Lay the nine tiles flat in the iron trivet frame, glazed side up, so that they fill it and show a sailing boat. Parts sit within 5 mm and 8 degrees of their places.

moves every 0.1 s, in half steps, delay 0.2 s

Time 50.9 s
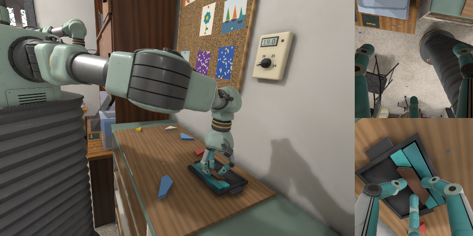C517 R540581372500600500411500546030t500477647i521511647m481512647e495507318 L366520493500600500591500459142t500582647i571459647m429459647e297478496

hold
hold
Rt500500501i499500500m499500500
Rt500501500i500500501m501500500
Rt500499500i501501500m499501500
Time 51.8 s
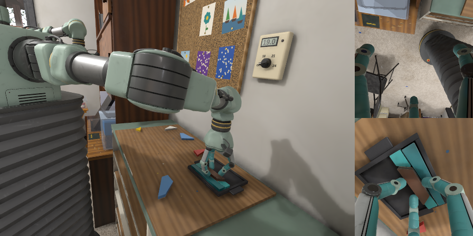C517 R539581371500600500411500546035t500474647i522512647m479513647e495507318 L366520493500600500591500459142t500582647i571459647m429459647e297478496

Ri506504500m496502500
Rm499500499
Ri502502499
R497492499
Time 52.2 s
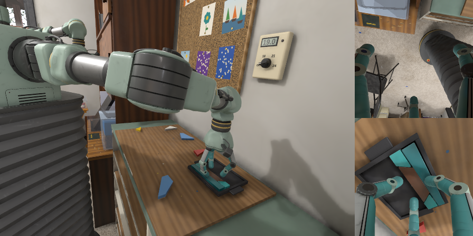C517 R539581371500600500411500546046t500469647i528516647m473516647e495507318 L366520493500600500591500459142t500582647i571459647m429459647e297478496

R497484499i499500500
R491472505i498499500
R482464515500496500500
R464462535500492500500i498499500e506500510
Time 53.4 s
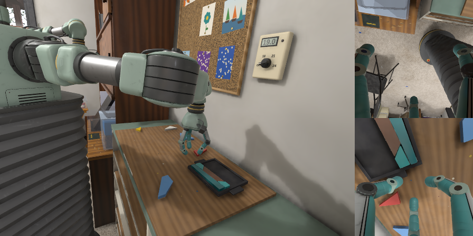C517 R519574395501600500405501531045t500469647i527516646m474515647e499506326 L366520493500600500591500459142t500582647i571459647m429459647e297478496

R385496624501476502500
R385496624501476502500
R385498624501476502500
R385498624501474502500e515488659
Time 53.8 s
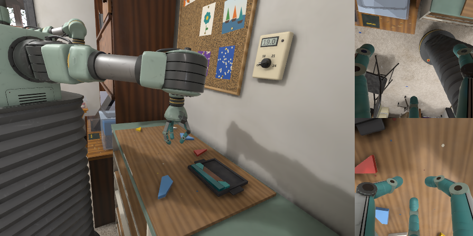C517 R502574414501600500402501518045t500469647i527516646m474515647e506504343 L366520493500600500591500459142t500582647i571459647m429459647e297478496

R385498622500474500500e506488663
R385496622502474499500e493490670
R385496624502474499500e482492668
R385496624503474501500e469498669
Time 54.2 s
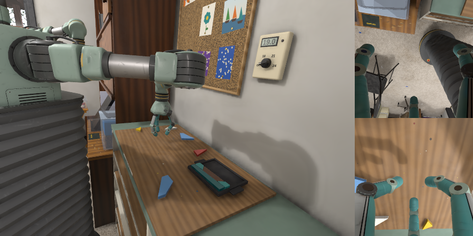C517 R485574434500600499400500504045t500469647i527516646m474515647e509502366 L366520493500600500591500459142t500582647i571459647m429459647e297478496

R385498624501474502500e455498670
R389500618500476500500
R398500608500478500500
R413498592502482499500
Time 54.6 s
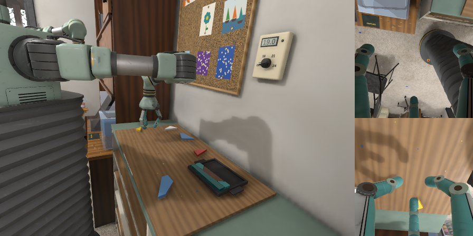C517 R468574453500600500400500491045t500469647i527516646m474515647e506501392 L366520493500600500591500459142t500582647i571459647m429459647e297478496

R431498572503486501500
R452498549503490501500
R473500525
hold
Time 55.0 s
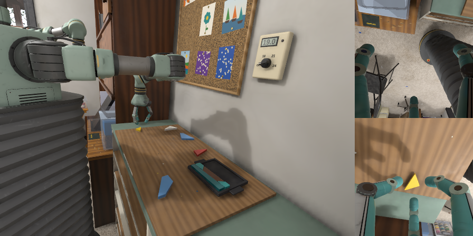C517 R455574468500600500402500481045t500469647i527516646m474515647e497501412 L365520493500600500591500459142t500582647i571459647m429459647e297478496

R496498501
hold
R499496498500500500500
hold
R499508498t500505500i497498500m504498500
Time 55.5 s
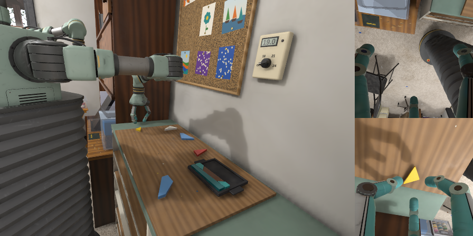C517 R453575470500600500402500479045t500469647i527516646m474515647e495501416 L366520493500600500591500459142t500582647i571459647m429459647e297478496

R499526498
R499544498t500505500i497498500m504498500
R501554497t500504500i496498500m504498500
R501552497t500501500i499499500m500499500
R501544497t500504499i496497499m505497499
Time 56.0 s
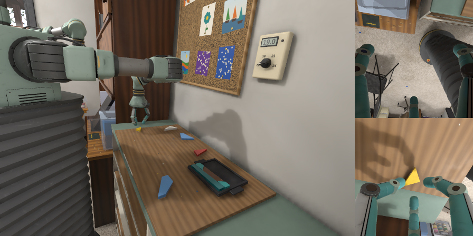C517 R452579470500600500402500479037t500474647i524514646m477513647e495503416 L366520493500600500591500459142t500582647i571459647m429459647e297478496

R499530496t500501500i498499500m501499500
R499518496t500503499i496498499m504498499
Rt500499501i500500501m499501501
hold
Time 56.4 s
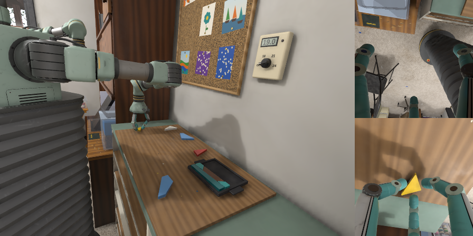C517 R453586470500600500402500479030t500477646i520512646m480511646e494508416 L366520493500600500591500459142t500582647i571459647m429459647e297478496

hold
Rm499500500
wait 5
Rt500506500i495497500m505498500
hold
Rt500506500m505498500
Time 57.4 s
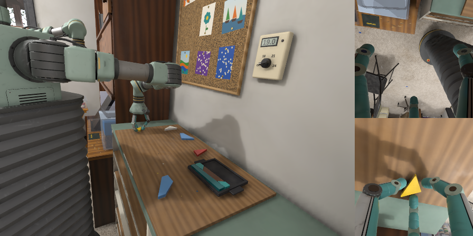C517 R453587470500600500402500479032t500476647i521512647m479512647e494509416 L366520493500600500591500459142t500582647i571459647m429459647e297478496

Rt500506500i495497500m505497500
Rt500503499i497498499m502498499
R501498497t500505497i493496497m506496497
R501490497m506496496
R501474497
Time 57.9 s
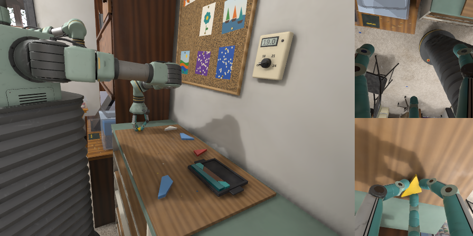C517 R453586470500600500402500479021t500482648i517510648m484510648e494509416 L366520493500600500591500459142t500582647i571459647m429459647e297478496

R506456493500504500500i495497497
R515444483500510500500
R536442467500524500500
R561446446500540500500
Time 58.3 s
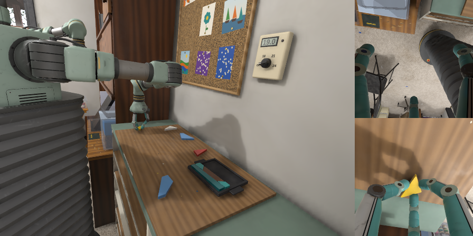C517 R453584470500600500402500480021t500482647i516509647m484509646e495507416 L366520493500600500591500459142t500582647i571459647m429459647e297478496

R588458427500556500500
R608470408500568500500
R623482398500578500500e551496360
R629490392500582500500e542496355
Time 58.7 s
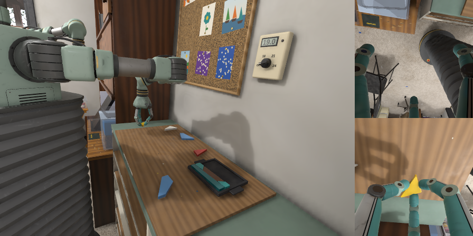C517 R461576464500600500400500496021t500482647i516509646m484509646e500503407 L365520493500600500591500459142t500582647i571459647m429459647e297478496

R631494391500584500500
R629498390498584501500
R629498390498584501500
R629498392500584500500
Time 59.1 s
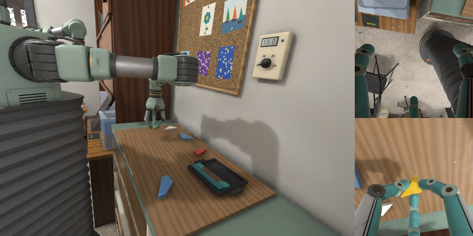C517 R480574448500600500407500538021t500482647i516509646m484509646e507502384 L366520492500600500591500459142t500582647i571459647m429459647e297478496

R631496389499584498500
R631496389499584498500
R631496389499584498500
R629496392500584500500
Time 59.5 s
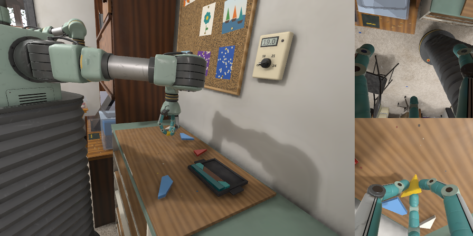C517 R500574432500600500433499574021t500482647i516509646m484509646e509504362 L366520493500600500591500459142t500582647i571459647m429459647e297478496

R629498392500584500500
R629498392500586500500
R625502396499582498500
R614506402499576498500
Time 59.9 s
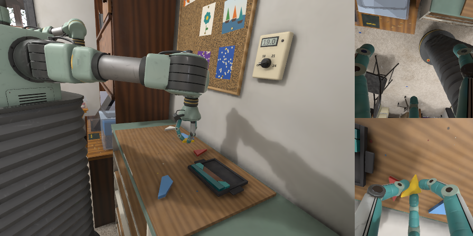C517 R521574415499600500472499596021t500482647i516509646m484509646e507504346 L366520492500600500591500459142t500582647i571459647m429459647e297478496

R597512417499564498500
R577514433499550498500
R551514454499534498500
R528508474
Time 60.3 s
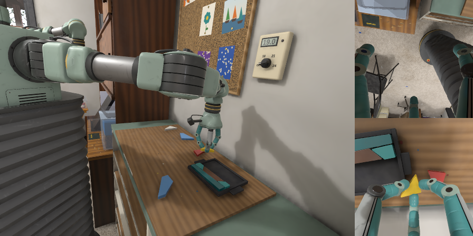C517 R539575399500600500513500599021t500482647i516509646m484509646e505505339 L366520492500600500591500459142t500582647i571459647m429459647e297478496

hold
hold
hold
hold
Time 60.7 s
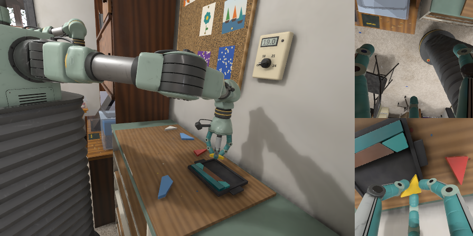C517 R546578394500600500528500596021t500482647i516509646m484509646e504505338 L366520493500600500591500459142t500582647i571459647m429459647e297478496

hold
hold
R496496500
hold
Ri495496497m505497498
R496496500
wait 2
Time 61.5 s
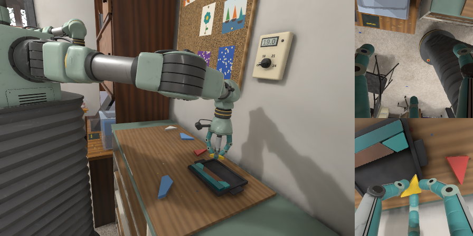C517 R546578394500600500528500596021t500482647i516509646m484510646e504505338 L366520493500600500591500459142t500582647i571459647m429459647e297478496

hold
R495504498i496497498m504497498
R492512497t500504499
R492518495500502500500i497497499m503498499
R494522496t500503499
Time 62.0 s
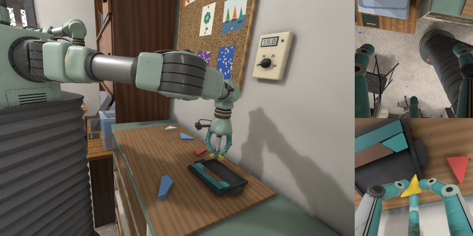C517 R546578394500600500528500596021t500482647i516509646m484510646e504505338 L366520493500600500591500459142t500582647i571459647m429459647e297478496

R497520497i497498499m502498499
R497518499
hold
R496506501
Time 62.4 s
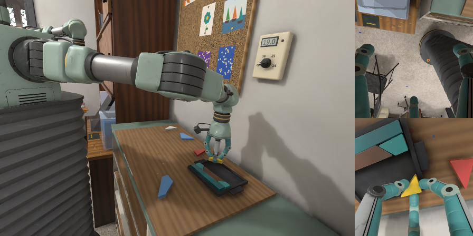C517 R546582394500600500529500596021t500482647i517509647m484510647e504505338 L366520492500600500591500459142t500582647i571459647m429459647e297478496

hold
hold
hold
Rt500502499i498498499m502499499
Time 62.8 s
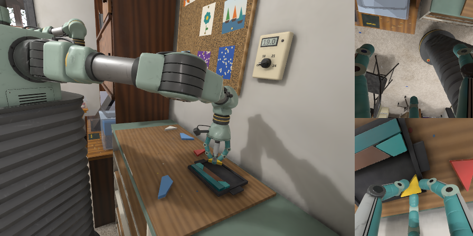C517 R545583394500600500529500596021t500482647i516509647m483510647e505505339 L366520493500600500591500459142t500582647i571459647m429459647e297478496

Rt500501500i499499500m501500500
Rt500499500i501500500m499500500
Rt500498500i502501500m498501500
Rt500497500i503502500m497502500
Rt500497500i503502500m497502500
